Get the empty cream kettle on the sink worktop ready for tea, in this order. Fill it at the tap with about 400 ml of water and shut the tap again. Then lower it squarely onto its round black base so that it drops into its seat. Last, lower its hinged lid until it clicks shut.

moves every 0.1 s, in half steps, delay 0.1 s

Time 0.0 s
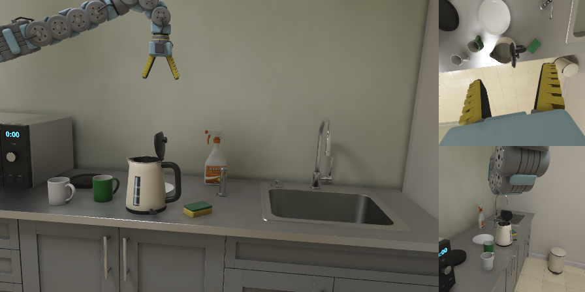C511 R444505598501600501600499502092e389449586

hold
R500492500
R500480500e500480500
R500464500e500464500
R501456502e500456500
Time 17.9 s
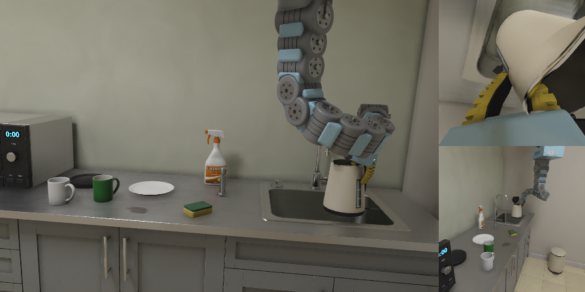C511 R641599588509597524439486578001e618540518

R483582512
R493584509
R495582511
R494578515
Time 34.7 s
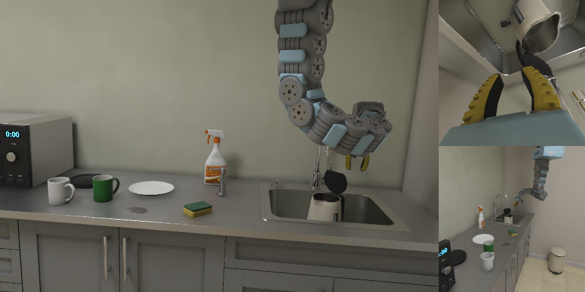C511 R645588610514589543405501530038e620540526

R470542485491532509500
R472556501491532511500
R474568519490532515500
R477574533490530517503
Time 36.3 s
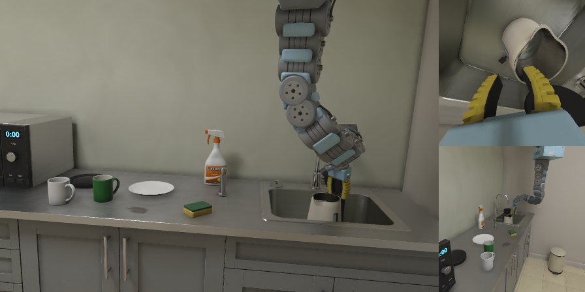C511 R631619614511597520437492577042e610557545

R507540509
R511552509500500502500
R509556509
R509556509
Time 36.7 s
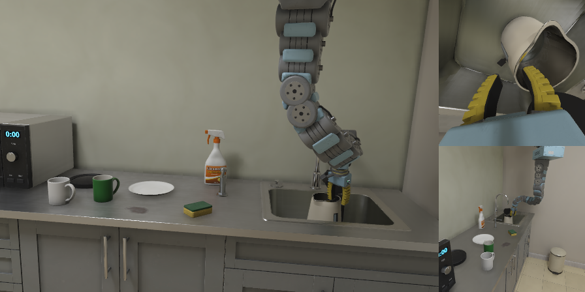C511 R632628616510598520437491577042e609560548

R507554509
R507550509
R505540506
R504530502
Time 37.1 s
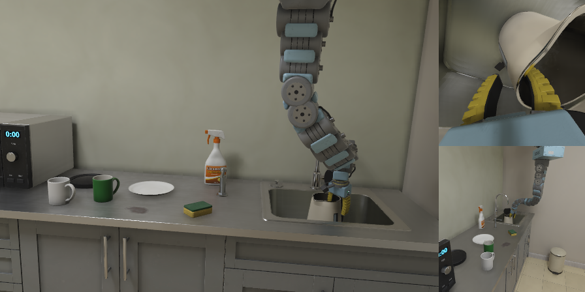C511 R634640618510597520437491577042e607565553

R502516502
hold
hold
R500500498500500500460
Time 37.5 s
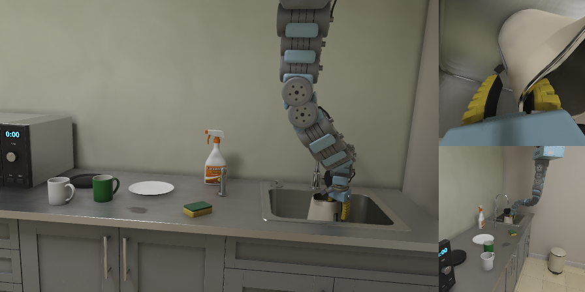C511 R635644619510597520437491577042e607566554

R500500498500500500460
R500500498500500500460
R500500500
hold
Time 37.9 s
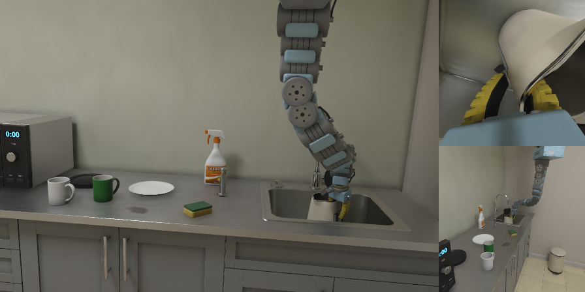C511 R635644618510597520437491577018e607566554

hold
hold
hold
R500494500502500502500
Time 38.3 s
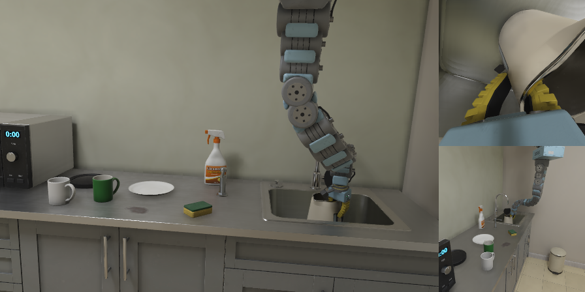C511 R635644618510597520437491577002e607566554

R498486498504500504500
R499472492509500507500
R500462482511500509500e519486454
R502468466
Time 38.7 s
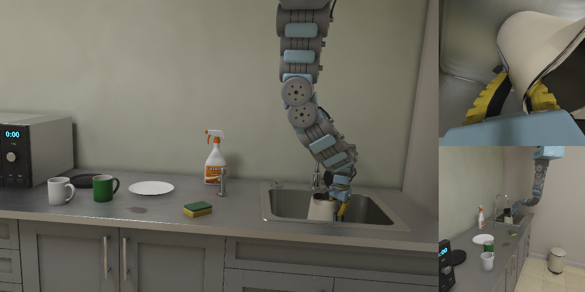C511 R634641617507597522437488577001e607566551

R502472447508500503500
R503476435
R503476439
R506468441
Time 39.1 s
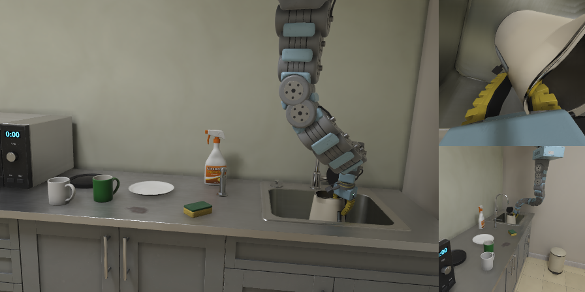C511 R634636605505597525437484576001e609563538

R504452449
R506434463e508466447
R503424475e510462459
R505416487506500503500e513462468
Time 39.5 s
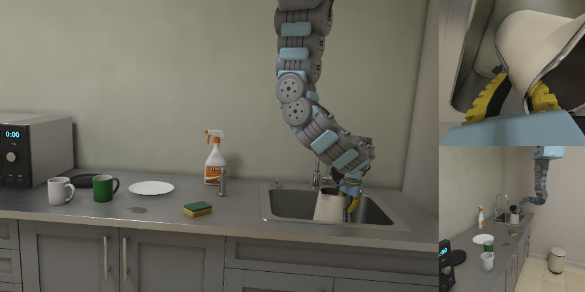C511 R635627593505597524437484576002e610558525

R505414493e514462476
R506412495e512466483
R506410495e513468487
R510410495e522456481
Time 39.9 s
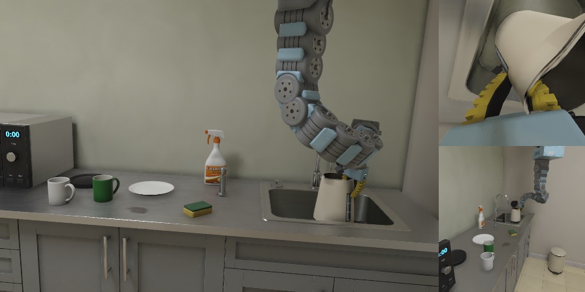C511 R635609590504597525438483576002e613550521

R511412493506500501500e531442474
R511412487e537430470
R512414483e533440470
R516416478e527454473
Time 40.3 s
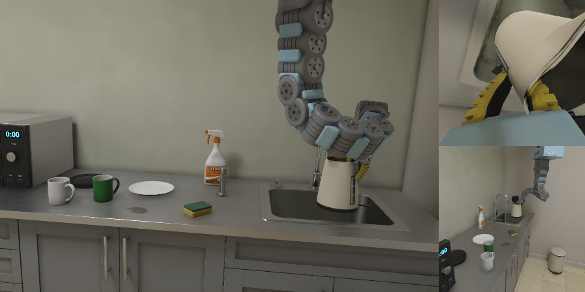C511 R637590587504597525437483576002e620537517

R518416478e529442467
R521420476e529444467
R519426474e523460469
R514436482e521458474
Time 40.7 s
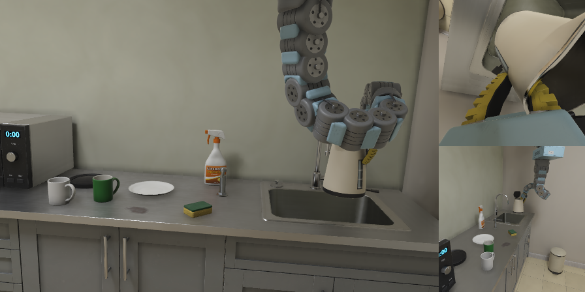C511 R639575582504597525437482576002e626525512

R513448487e517454472
R509460489e512468479
R505472493e506484483
Re503494490
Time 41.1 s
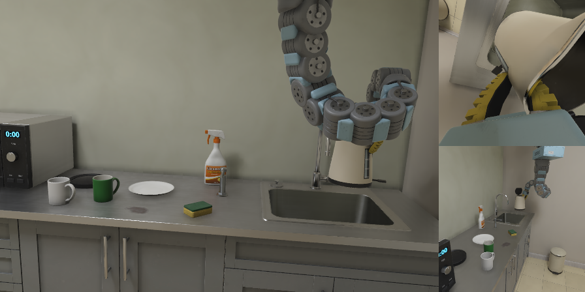C511 R642563577504597525437483576002e630517508

R504490500
hold
R500490502506500503500
R500492502
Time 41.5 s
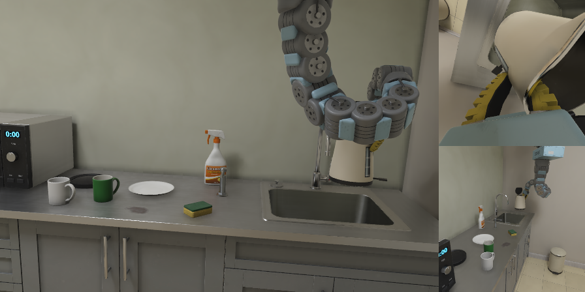C511 R643562577504597525437483576002e631516507

R502492502508500503500 B498501500
R502492500 B495503500
B491505499
B487507499
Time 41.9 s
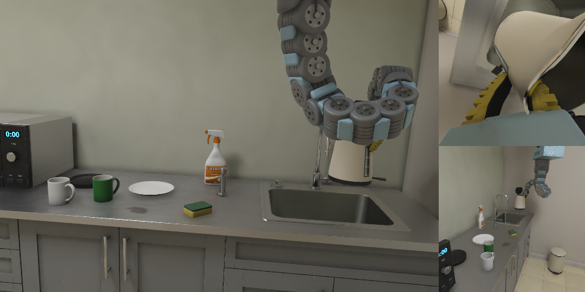C511 R642562577503596527437481576002e629516507

B484509499
R500494502 B480510498
B477512498
B474515498
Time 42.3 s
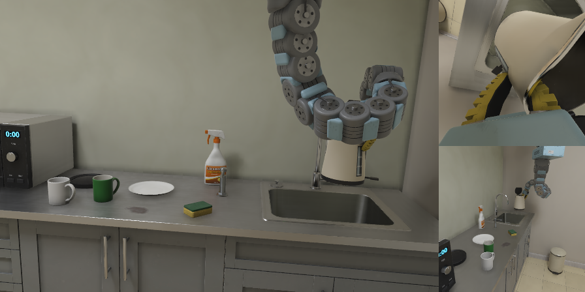C511 R635561578503596527438481576002e621516507

B470516498
B467518497
B464520497
B461520497
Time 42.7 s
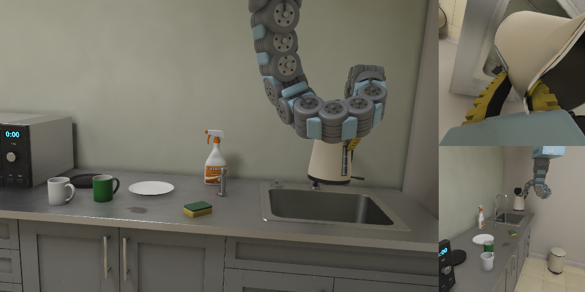C511 R620562578504596527438481576002e607516508

B458522496
B455524496
B453525496
B450526496
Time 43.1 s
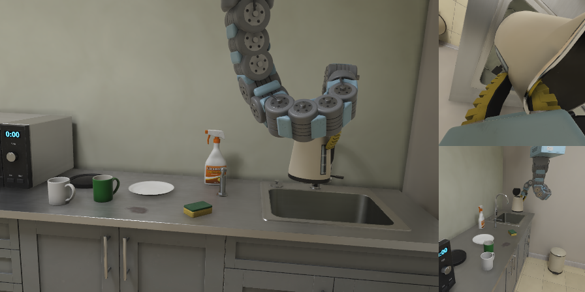C511 R600562579504596527439481577002e586516509

B447527496
B445528496
B444529495
B442530495
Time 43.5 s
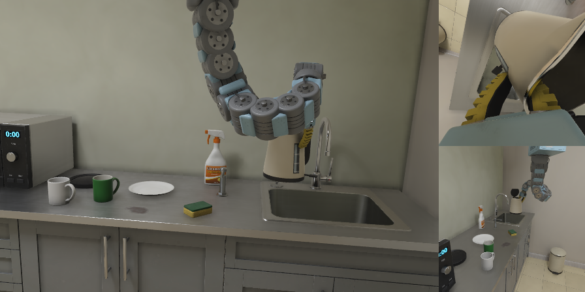C511 R574562580504596527440481578002e559516510

B439530495
B438530495
B437531495
B435532495
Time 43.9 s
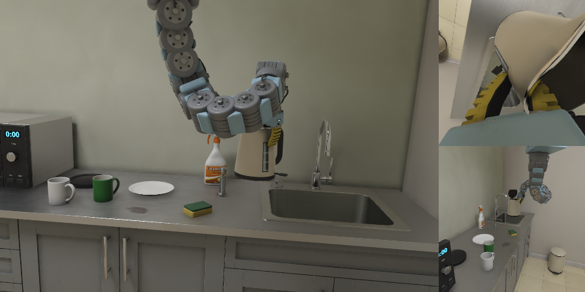C511 R545562581505596527441481579002e530516511

B434532495
B434531495
B433531495
B433531494
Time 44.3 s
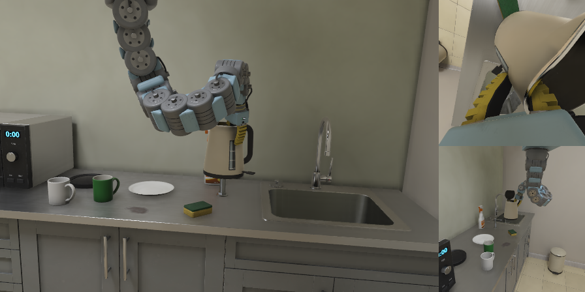C511 R514562583505596527443481580002e497516513

B433531494
B433531495
B433530495
B433529495
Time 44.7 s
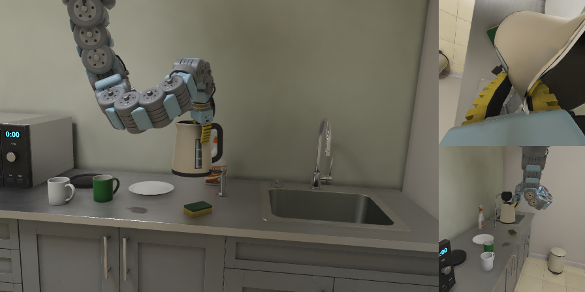C511 R482562584505596527444481581002e464516515

B434529495
B436529495
B436528495
B438526495
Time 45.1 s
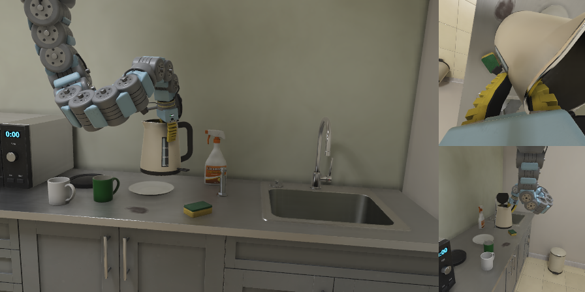C511 R455562586506596527445481581002e432516517

B439525495
B441524495
B443524495
B445523496
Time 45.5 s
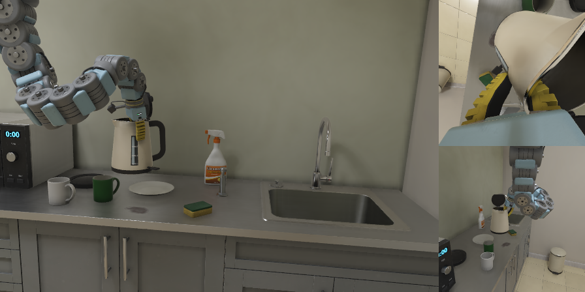C511 R422562587506596526447481582002e402516518

B447521496
B450520496
B453519496
B456517497
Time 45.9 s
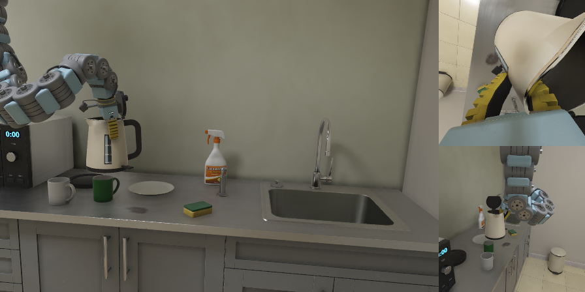C511 R400562588507596526448481583002e376516519

B458516497
B461515497
B465514497
B468512497
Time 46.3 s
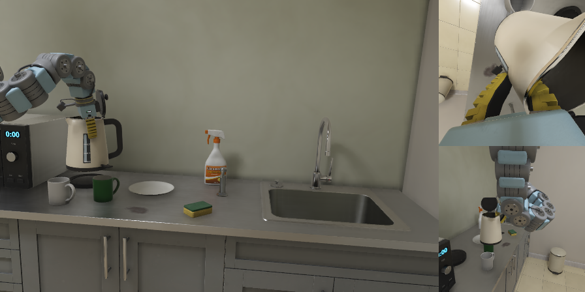C511 R380562589507596526448481583002e356516520

B472511498
B475510498
B479507499
B483506499
